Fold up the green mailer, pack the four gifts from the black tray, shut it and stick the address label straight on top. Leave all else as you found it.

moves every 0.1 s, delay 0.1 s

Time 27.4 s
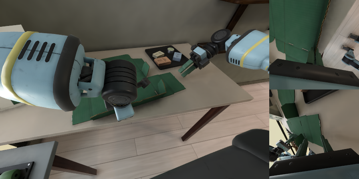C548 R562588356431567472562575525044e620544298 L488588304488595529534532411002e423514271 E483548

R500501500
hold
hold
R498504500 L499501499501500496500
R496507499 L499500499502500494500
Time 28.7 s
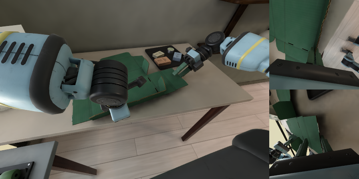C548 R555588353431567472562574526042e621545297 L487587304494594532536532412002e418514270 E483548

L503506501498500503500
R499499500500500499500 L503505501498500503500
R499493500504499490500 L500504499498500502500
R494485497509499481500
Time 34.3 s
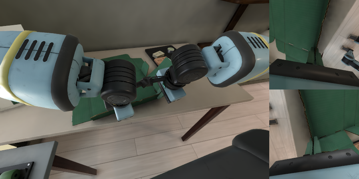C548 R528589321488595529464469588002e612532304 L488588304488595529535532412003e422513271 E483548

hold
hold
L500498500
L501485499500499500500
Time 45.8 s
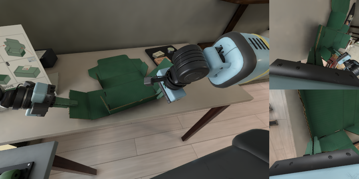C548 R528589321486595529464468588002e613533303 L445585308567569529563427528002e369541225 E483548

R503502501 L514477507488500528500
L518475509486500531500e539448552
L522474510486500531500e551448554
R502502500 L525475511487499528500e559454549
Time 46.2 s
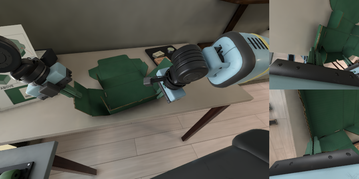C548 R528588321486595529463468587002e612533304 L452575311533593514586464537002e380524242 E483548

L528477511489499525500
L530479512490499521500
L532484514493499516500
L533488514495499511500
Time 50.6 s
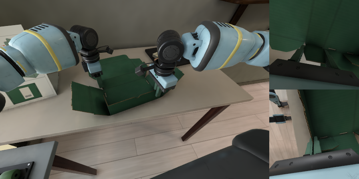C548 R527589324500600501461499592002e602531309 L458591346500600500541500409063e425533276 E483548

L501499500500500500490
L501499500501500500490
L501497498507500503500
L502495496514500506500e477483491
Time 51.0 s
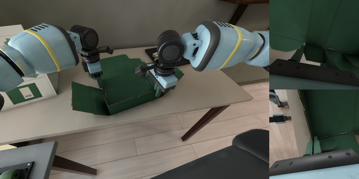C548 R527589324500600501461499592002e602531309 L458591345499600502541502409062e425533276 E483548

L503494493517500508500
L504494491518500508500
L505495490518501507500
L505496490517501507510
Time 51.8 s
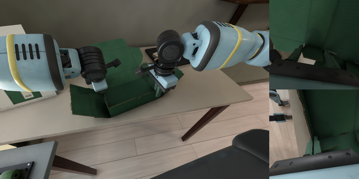C548 R527589323500600500458500591002e602531309 L461587338478584549535554423073e412521269 E483548

L508492485481501492500e500497499
L508490484477501490500e502499501
L509490485477501490500
L509489485479501490496
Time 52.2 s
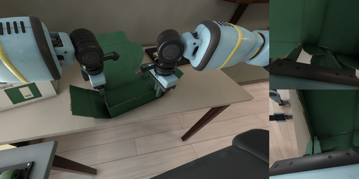C548 R527588323501600500458500591002e602531309 L463584333486595529539533414078e411519269 E483548

L510493484481501491500
L511496482483501493494
L511501482489501496500
L510506483495500498500
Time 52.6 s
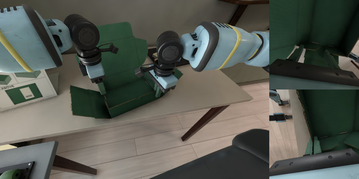C548 R527589323500600500458500591002e602532309 L467579326499600503541503409070e413521270 E483548

L507507488
hold
hold
hold
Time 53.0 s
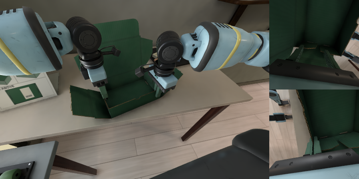C548 R527589323500600500458500591002e602532309 L469580322499600502542502409070e412521270 E483548

L503506493498498499500
L504509488498495499500
L502510490
Re496501502 L498510495e498501499
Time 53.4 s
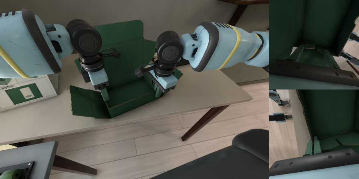C548 R527589323500600500458500591002e602532309 L470581320500600502546502411069e411522269 E483548

L498510496
R501506502501504498516
hold
hold
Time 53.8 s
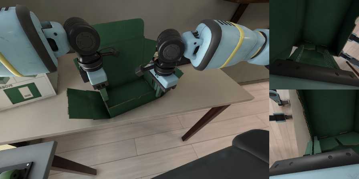C548 R527588323500600501458500591002e602530309 L470580319500600503546502411069e410519268 E483548

hold
hold
hold
R500498501
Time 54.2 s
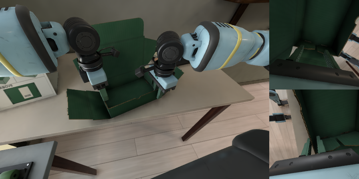C548 R527589323501600501460500592018e602531309 L470580318500600502546502411070e410519268 E483548

R500488501500500499500
R499477501500499500500
R498464500500497501500
R499454501500496501500
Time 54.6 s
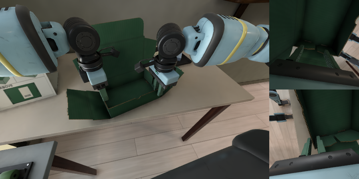C548 R527582323502600501460500591018e601529309 L470580318500600502546502411070e410519268 E483548

R501453504499498501500
R504458508499502502534e503482495
R511473517500514503500e507488494
R518489526501528504500e514496492
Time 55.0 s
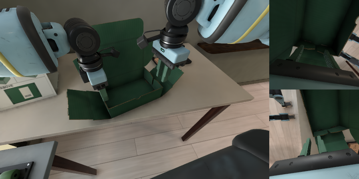C548 R528564326499600500460499592030e602522308 L470580319500600502546502411070e410520268 E483548

R522501532501535504500
R523503535501536504500
R523503535501536504500
R524504535502536504500
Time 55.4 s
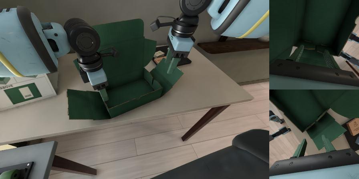C548 R538563339494600503510497599052e608522304 L470580319500600502546501411069e410519268 E483548

R525504535502536504500e509502495
R525504535502536504500e508500495
R524503535502536504500
R523505534501534504500
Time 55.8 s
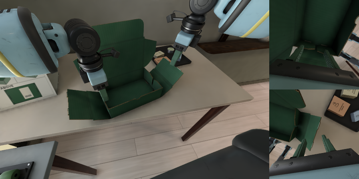C548 R548565354492599510561497579052e612524302 L470581319500600502546501411070e410520268 E483548

R521512531501531504500
R517519525502525503500
R508525513501515502500
R500528504
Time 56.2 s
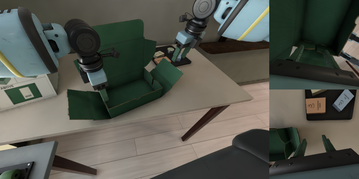C548 R557571366492599515588500548052e613527302 L470581319500600502546501411070e410520268 E483548

R497519500
R499507500
Re501496499
hold
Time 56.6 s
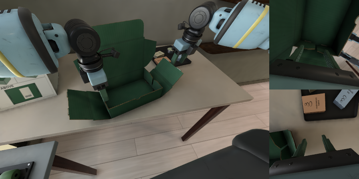C548 R556578366492599515589500546052e613530303 L470581319500600502546501411070e410520268 E483548

hold
R499501500
hold
R493499497
R482496492
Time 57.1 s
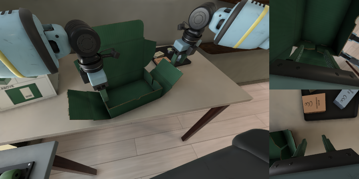C548 R556578366492599515589500546052e613529303 L470581319500600502546501411070e410520268 E483548

R471492486
R462490481
R456489478501499500500e483491508
R456489477501499500500e482490508
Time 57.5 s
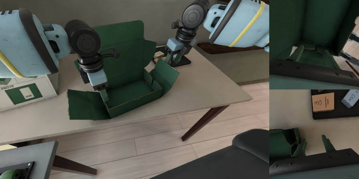C548 R547575362492598515589500546052e609528305 L470581319500600502546501411069e410520268 E483548

R459493478503500501500e484493507
R461499480507500504500e490495504
R467508484510500506500
R475519487512500506500
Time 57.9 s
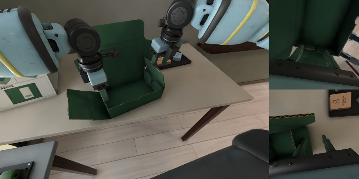C548 R527570351489597522589500546052e603524307 L470580319500600502546501411069e411520268 E483548

R483527491511499506500
R491530495509499506500
R498532499508500505500
R501534501507500504500
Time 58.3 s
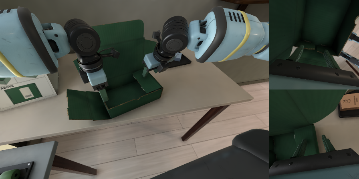C548 R520580347481591537589500546052e605528307 L470580318500600502546501411069e410520268 E483548

R503532502505500503500
R504529503e503511499
R503521502
R502511502500500499500
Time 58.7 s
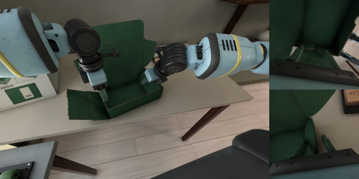C548 R520592347476586544589501546052e608535307 L470580318500600502546501411069e410520268 E483548

hold
hold
hold
R501500502500500499460
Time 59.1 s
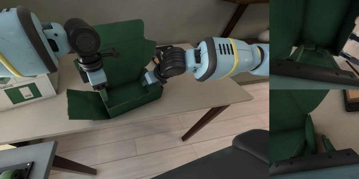C548 R520594347476586544588500547052e608536307 L470580318500600502546501411069e411519268 E483548

R502499502501500498460
R502498503501500497460
R504499504501501497468
R502500503502500496500
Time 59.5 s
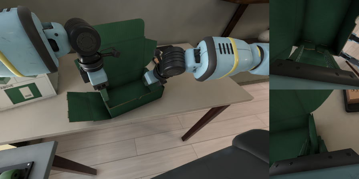C548 R521593347478587544588499547020e607535307 L470580319500600502546501411070e411520268 E483548

R499501500503499495500
R499502500504499495500
R499504500504499495500
hold
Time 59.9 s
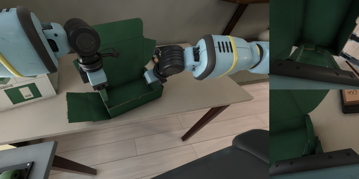C548 R521593348480587545589496546009e606534307 L470580318500600502546502411070e410519268 E483548

R499504501
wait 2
R502506502503499496510
R504507503503499497506
R504507503
R502506502
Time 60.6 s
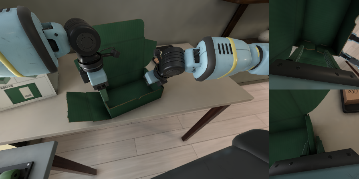C548 R522594348480587546589495546015e607535307 L470580318500600502546502411070e411519268 E483548

R501509502501500498500
R502512502
R502514502
R502516502
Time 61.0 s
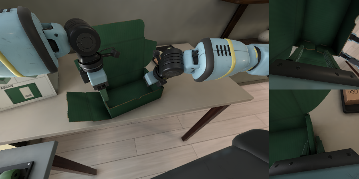C548 R522595348481587546588494547015e606536308 L470580319501600502546501411069e411520269 E483548

R502517502
hold
hold
R500511502501500502500 L498498499
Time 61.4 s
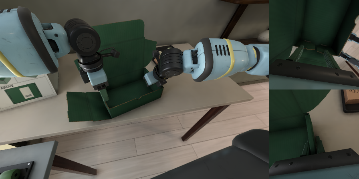C548 R522595348482587546588494547015e606536308 L470580319501600502546501411069e411520269 E483548

R498507502500500503500 L498484499
R498506502 L497466500
L494458498499498500482
L487469495501487500500
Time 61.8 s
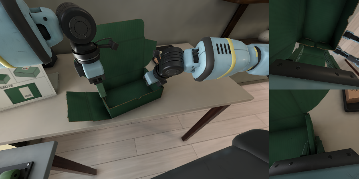C548 R521595348480588544588496547015e607536307 L469570318500600501546501411070e410517267 E483548

R500506502502500501500 L480486492503474499500e480487484
L473499490503467499500e474490480
L469505488503465499500e471495478
L468509487504465498500e471498477
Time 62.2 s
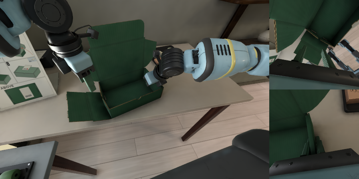C548 R521595348480587545588496547015e607536307 L460565314500600505576503435052e403511261 E483548

L468509487504465498500
L468509487504464499500
L468509487504464499500
L467509486503465498500e478500475
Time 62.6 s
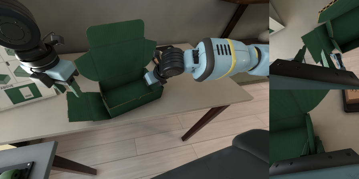C548 R521595348480587545588497547015e607536307 L446569307498599511598504483052e391511251 E483548

L467509486503465498500e479501475
L469510488504464499500e482501477
L473514489504467499500
L484527493502479499500
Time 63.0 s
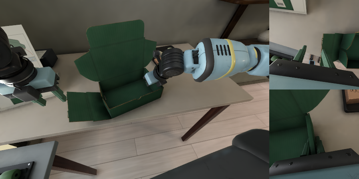C548 R521595348480587545588496547015e607536307 L432573302493599515594501535052e382512240 E483548

L497536500500492500500
L516518510
L533490518500500500500e524489527
L541475522e531481529
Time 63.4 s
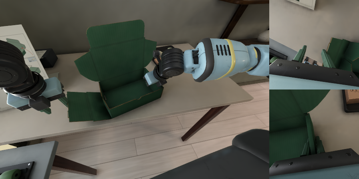C548 R522595348480587545588496547015e607536307 L434581303491598515588501547051e381516241 E483548

L545477523e535484531
L544481524e537487530
L543485523502500501500
L542494523506500503500
